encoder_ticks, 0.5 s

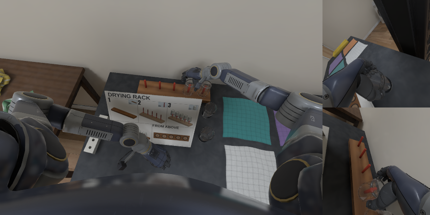R joints 31 60 -100 56 86 -32 -28, 586 -106 111, 0 -1 -100, 66 75 -1, 74, tips 15 2 124, 21 91 126, 4 91 126, -12 92 121, -28 93 108. L joints 49 53 -144 105 60 -31 -44, 159 35 81, 0 0 -100, 42 91 0, 56, tips 15 -10 125, 21 -79 125, 4 -82 125, -13 -76 122, -28 -90 109. Torso joints 761. Base. Head 6 64. Camera 95 6 800, 43 4 -90, 10 -99 0
2404,2732,907,2689,3031,1689,1726,74,15,2,124,21,91,126,4,91,126,-12,92,121,-28,93,108,2608,2647,408,3244,2731,1700,1545,56,15,-10,125,21,-79,125,4,-82,125,-13,-76,122,-28,-90,109,761,0,0,2048,2114,2778

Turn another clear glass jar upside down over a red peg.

2406,2747,893,2701,3038,1692,1740,78,15,0,124,21,93,126,4,93,126,-12,94,121,-28,95,107,2614,2654,413,3264,2722,1687,1558,39,16,-32,121,21,-67,123,5,-74,124,-12,-72,121,-28,-90,109,761,0,0,2048,2114,2777
